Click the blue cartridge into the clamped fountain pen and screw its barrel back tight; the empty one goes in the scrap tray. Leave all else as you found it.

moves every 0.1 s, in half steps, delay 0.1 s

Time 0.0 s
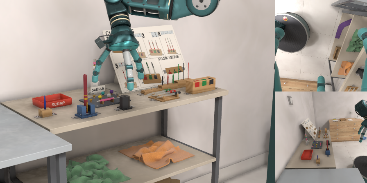C514 R489577586500600500469500595148t500416653i573542653m427542653e548518587

hold
R501506524506496506500t500506500i495497500m505497500
R504514564515488517500t500512500i490494500m510494500
R511518593521482525500t500511500i490494500m510494500
R516516601523480527500t500509500i491495500m509495500
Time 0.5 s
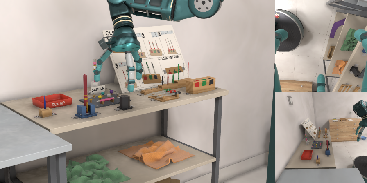C514 R490579594492600506464491593134t500425653i565538653m435538653e550519588

R520512601525480523500t500506500i491495500m509495500
R526510600527478522500t500505500i491495500m509495500
R533506594529476518500t500505500i491495500m509495500
R543502591529476514500t500507500i491495500m509495500
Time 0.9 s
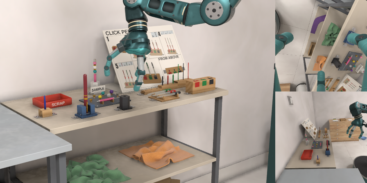C514 R494581615474594520454469583112t500433653i555531653m446531653e560525592

R551498589532476510500t500508500i497498500m503498500
R557496587532474506500t500508500i496498500m503498500
R564492582530474504500t500497500i498499500
R572490576530474500500t500505500i487492499m513492499
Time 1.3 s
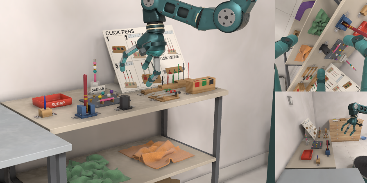C514 R504580634462586533443450565097t500442653i549528653m451528653e570530593

R582488567530474494500t500500499i499500500m501499500
R589486559529472488500t500505500
R597486552527474483500t500502500
R602486546525476481500
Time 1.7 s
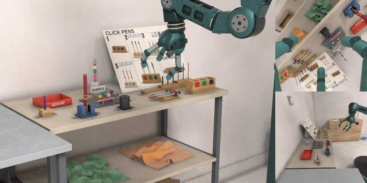C514 R521577648459581542430443542091t500444653i546526653m454526653e581534591

R606484538521476479500
R608482530519478475500
R611480518518480471500
R612480510514482469500
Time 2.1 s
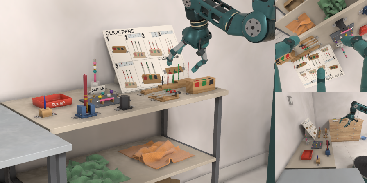C514 R543574655464580547416450521092t500445653i547527653m453527653e591537586

R612480500510484468500
R610480494506486468500
R611478486504488466500
R609478484502490466500
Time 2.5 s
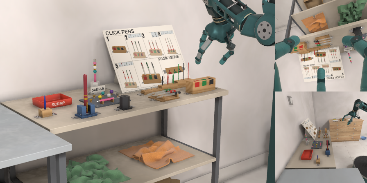C514 R567569655476584548405469508092t500445653i547527653m453527653e599538579

R581484485501494474500
R539492492501498486500
R508498498
hold
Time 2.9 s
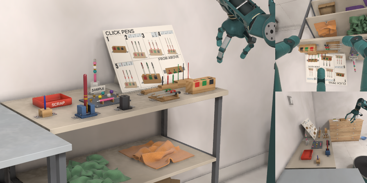C514 R581567652487587548402483503093t500445653i547527653m453527653e603538573

hold
hold
B500500501
B500500507
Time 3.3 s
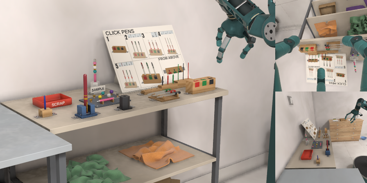C514 R581567653487587548401483504093t500445653i547527653m453527653e603538573

B500500519
B500500533
R498500500 B500500545
B500500556
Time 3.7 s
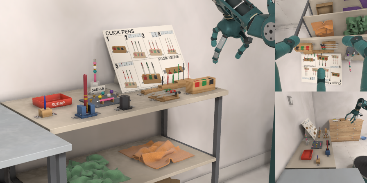C514 R575567651484587547401483497093t500445653i547527653m453527653e602538573

R498500500 B500500565
R498500500 B500500573
B500500577
B500500581
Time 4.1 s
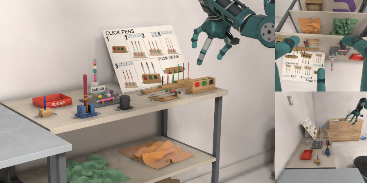C514 R557567642475587543404483479093t500445653i547527653m453527653e599538572

B500500582
B500500580
B500500576
B500500570
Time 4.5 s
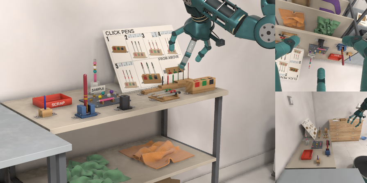C514 R538567628466587537411483458093t500445653i547527653m453527653e595538569

B500500563
B500500553
B500500542
B500500529
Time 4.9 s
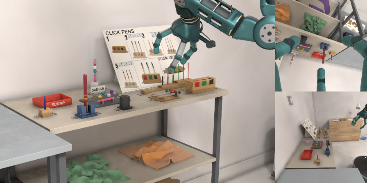C514 R527567615460587530420483443093t500445653i547527653m453527653e593538566

B500500516
R502500502
hold
hold
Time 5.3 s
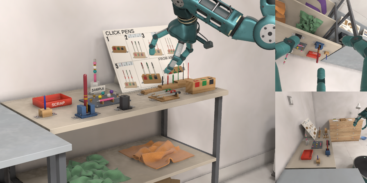C514 R525567612459587529422483440093t500445653i547527653m453527653e592538566

hold
hold
hold
B507500500
B519500501
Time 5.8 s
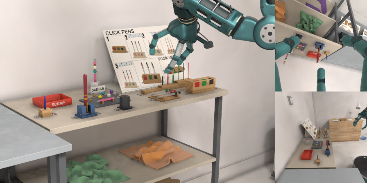C514 R525567612459587529422483440093t500445653i547527653m453527653e593538565

B534500501
B546500501
B556500500
B563500500
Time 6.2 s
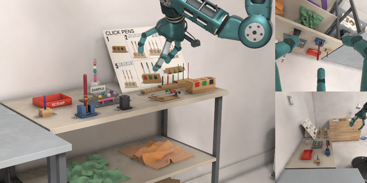C514 R513566619459586529422483440093t500445653i547527653m453527653e583538572

B566500501
B565500501
B561500501
B554500501
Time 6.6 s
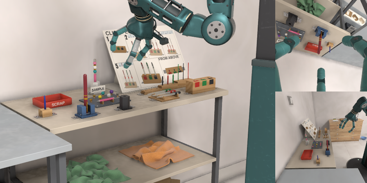C514 R489567634459587528422483440093t500445653i547527653m453527653e560538586

B544500501
B532500500
B518500500
hold
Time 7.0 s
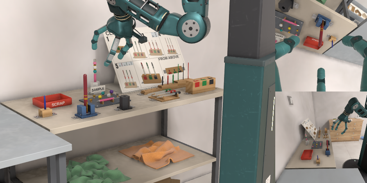C514 R474567643459587528422483439093t500445653i547527653m453527653e544538596

hold
hold
hold
hold
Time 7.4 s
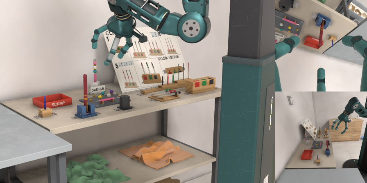C514 R475567642459587529422483439093t500445653i547527653m453527653e543538596

hold
hold
hold
hold
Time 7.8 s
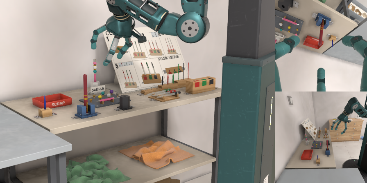C514 R475567643459587528422483439093t500445653i547527653m453527653e543538596

R479506513493496488500t500505500i496497500m504497500
R454516529485490475500t500511500i491495500m509495500
R440518539482488469500t500512500i490494500m510494500
R442520539484488469500t500512500i490494500m510494500
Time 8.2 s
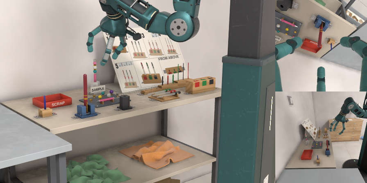C514 R470569646468592521423487437079t500452653i542524653m458524653e535538600

R444518537484488469500t500512500i489494500m511494500
R448516535484488469500t500513500i489494500m511494500
R448516533482488469500t500513500i489494500m511494500
R452522531484488471500i492495500m508495500
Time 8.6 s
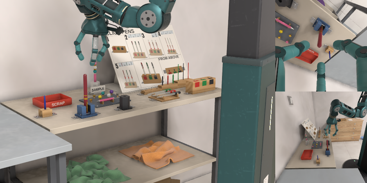C514 R459573653488599507427496431050t500468653i529517653m471517653e514533609

R465538522489492479500t500508497i489494496m511494496
R481554511t500503499i498499499m502499499
R496562502498500498500t500503499i497498499m504498499
R500562500500500500500t500510497i487493495m513493495
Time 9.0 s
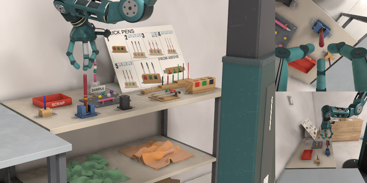C514 R453582657500600500430500428031t500476651i521512651m479512651e500525616

R502564498t500500501i500500501m500500501
R500560500502504502500t500502500i497498500m503498500
R500540500502532502500t500495502i506504503m494504503
R498514502500562500500t500497501
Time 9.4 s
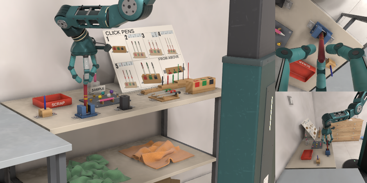C514 R453594657500600500428500430023t500480651i517510651m483510651e499524617

R498500502500578500500
R500498500500580500500
R502500500500580500500
R502498500500574500500
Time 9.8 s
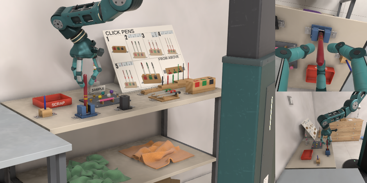C514 R453595657500600500403500477030t500477652i520512652m480511652e492517623

R502498502500548500500
R500498500
R500500500498504500500
hold
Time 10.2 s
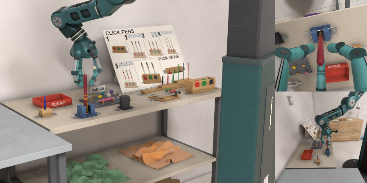C514 R453595657500600500400500505030t500477652i520512652m480511652e488512627

R500500500500500500500
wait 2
Rt500502500i498499500m502499500
R502502500t500504500i496498500m503498500
R502502498t500504500m504498500
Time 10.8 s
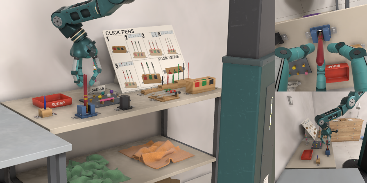C514 R453595657500600500400500506029t500477652i520512652m480511652e488512627

R502502498t500504500i496498500m504498500
R502502498t500504500i496498500m504498500
R502502500t500504500i496498500m504498500
Rt500504500i496498500m504498500
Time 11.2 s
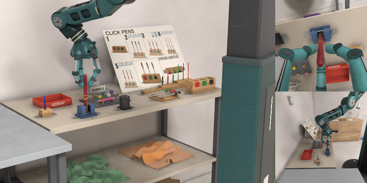C514 R453595657500600500400500506019t500482652i515509652m485509652e489513627

Rt500504500i496498500m504498500
Rt500505500i496498500m504498500
Rt500499500i501500500m504498500
Rt500504498i495497497m505497497
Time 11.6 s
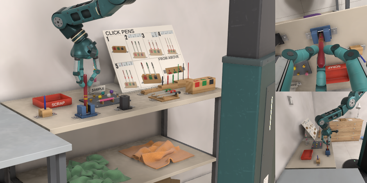C514 R453595657500600500400500506011t500486653i512507653m489507653e489513627

R500500500500492500500t500512494i485491491m514492491
R500500500500456500500t500516492i481489488m517490488
R498500500500418500500
R500498498500396500500
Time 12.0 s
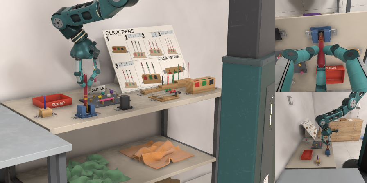C514 R453595657500600500401500486008t500487652i511507652m491505651e490514626

R500498498500392500500t500515492i481489488
R500500500500390500500
R502500500500390500500t500517490i479487486m518489487
R502498500502390502500t500519489i477486484m520488486
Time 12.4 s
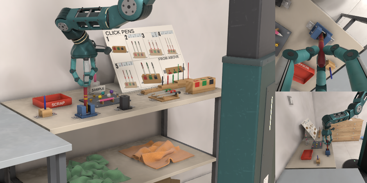C514 R453595657500600499438500421008t500487652i511507652m491505651e499524617

R502498500502390502500i476485482m522487484
R502498500500390500500t500519489i476485482
R502500500500390500500
R502500500500392502500
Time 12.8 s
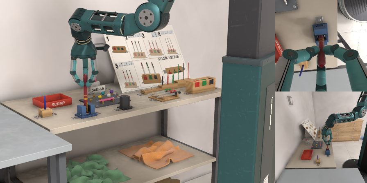C514 R453595656501600500511499401008t500488652i511506652m491505651e513532611

R502498502500400502500
R500498504500434502500
hold
hold
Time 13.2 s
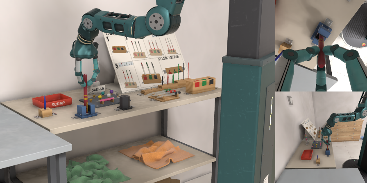C514 R453595656501600500564500423008t500488652i511506652m490506651e521535609

R500498504500500502500
hold
hold
R500500500500500500500
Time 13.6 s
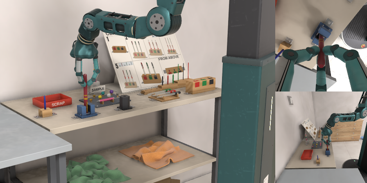C514 R453595656500600501565501424008t500488652i511506652m490506651e522535609

hold
hold
Ri477485483
R500500500500500500500
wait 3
Rt500518489i478486484m521488485
R500500502t500509496i489493494m511494494
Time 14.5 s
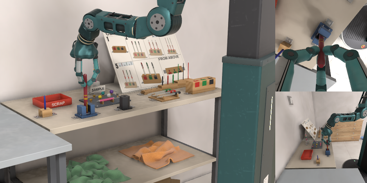C514 R453595656500600501565501424008t500488652i511506652m490505651e522535609

R500498504498502500500t500499500i499500500m501500500
Ri501500500m499500500
R500500502498508500500t500498500i501501500m499501500
R500500502498544500500t500498499i501501499m499501499
R500500500500584500500t500497499i502501499m498501499
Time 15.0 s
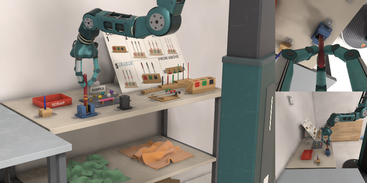C514 R453595657500600500563500423012t500486652i513507652m488507652e521535609

R498500500500608500500t500498500
R498500500502614500500
R498500500500616498500m498501500
R498500500500616498500t500499501i501501501m498501501
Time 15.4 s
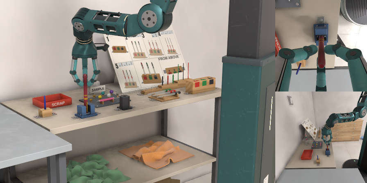C514 R453595657500600500501500400016t500483652i514508651m486508651e513532611

R498500502500616498500
R500500500500616498500t500499500
R500500500500616500500i501501500
R500500500500616500500m499500500
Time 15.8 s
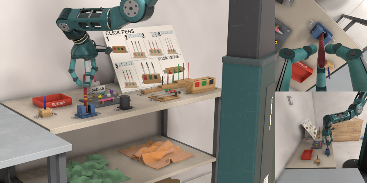C514 R453595657500600500427500431019t500482653i515509652m485509652e499524617

R500500500498616500500
R500498500498616500500
R502498502498614500500
R502498502498614500500
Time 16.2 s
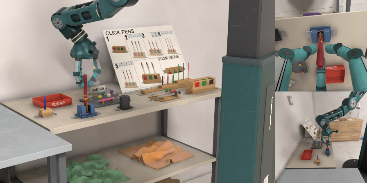C514 R453595657500600501400500506021t500482652i516509652m484509652e489513627

R500500500500616500500
R500500500500616500500
R500500500500616502500
R502500500500616502500
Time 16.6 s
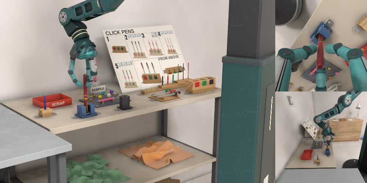C514 R453595657501600501436500577021t500482652i516509652m484509652e490509635

R502502500500616502500
R502502502500616502500
R502502500500616502500
R500500500500616502500
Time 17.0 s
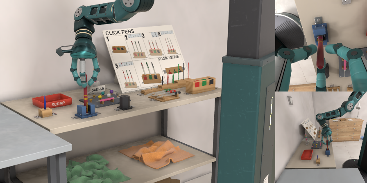C514 R453595657501600501512499599021t500482652i516509652m484509652e503520632

R502500498500616502500
R502500498500614500500
R502502498502614500500
R500502500502616500500
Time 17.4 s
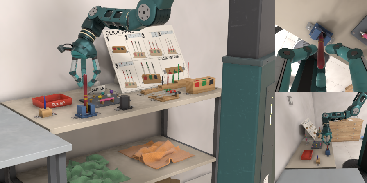C514 R453595657501600500581499559021t500482652i516509652m484509652e515530622

R500502498502614502500
R500500500502608502500
R498500500502574502500
R498498500502534500500
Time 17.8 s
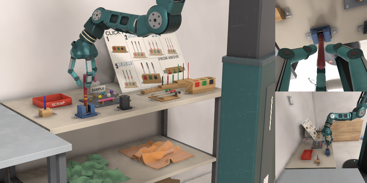C514 R454596657500600499599499483021t500482652i516509652m484509652e522535613

R500500500
hold
Rt500501500i499499500m501499500
Rt500504500i496498500m504498500
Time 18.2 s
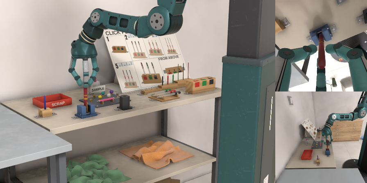C514 R453595657500600500595500469021t500482652i516509652m484509652e522535611

hold
Rt500504500i496498500m504498500
Rt500504500i496498500m504497500
Rt500504500i496498500m501500500
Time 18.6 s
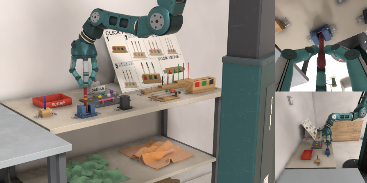C514 R453595657500600500595500469012t500487652i513507653m487507653e522535611

R500502500500498500500i500500499
R502502500500466500500t500504498i493496496m508495496
R502502500500428500500t500509495i487493492m515491492
R502500500500400500500t500510494i486492492m515491491
R500500500498388500500t500512493i485492491m516491490
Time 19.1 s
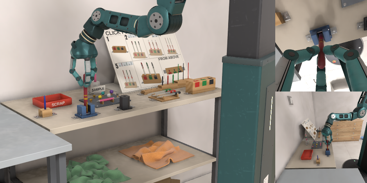C514 R453595657500600500600500492009t500488653i511506652m489507653e522534613

R500500502498384500500t500513493i484491490m517490489
R500500502498384500500t500514492i482490489m518489488
R500498502500384500500
R500498502500382500500
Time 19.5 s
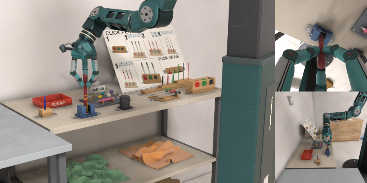C514 R453596657500600501576500565008t500488652i511506652m489506652e514530623

R500500502498382498500
R500498502498384498500
R500498502500384498500
R500498502500384498500
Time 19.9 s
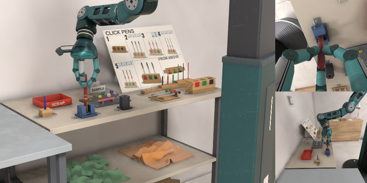C514 R453595656499600500504500600008t500488652i511506652m489506652e502520632

R498498502500384498500
R498498502500384498500
R498498502502382498500
R498498502502382498500
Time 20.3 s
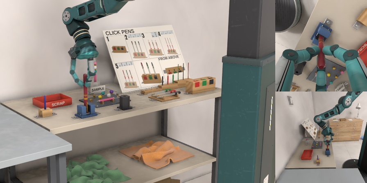C514 R453595656499600500430500571008t500488652i510506652m489506652e490509635

R498498502502384498500
R498500502502384500500
R498500502502384500500
R498498502502382500500
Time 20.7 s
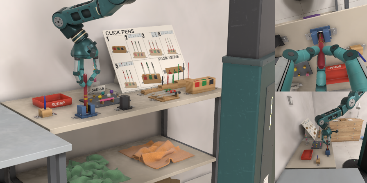C514 R453595657500600499400500498008t500488652i511506652m489506652e490514626

R498500502502382500500
R498500500502384500500
R498500500502384500500
R498500500502384502500
